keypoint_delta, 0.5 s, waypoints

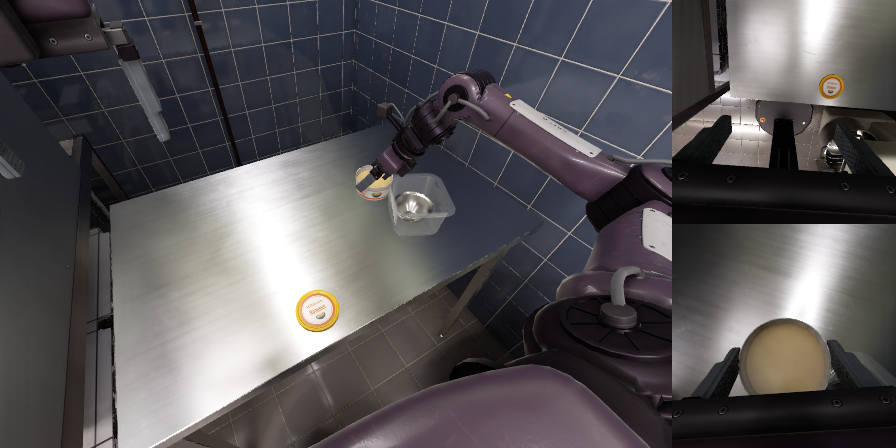R 90 438 568, -44 84 32, 60 0 80, 90. L -228 141 234, 0 100 0, 87 0 49, 110. Camera 602, 0 73 68, 100 0 0

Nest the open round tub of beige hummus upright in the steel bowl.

R626501515504500505496500494
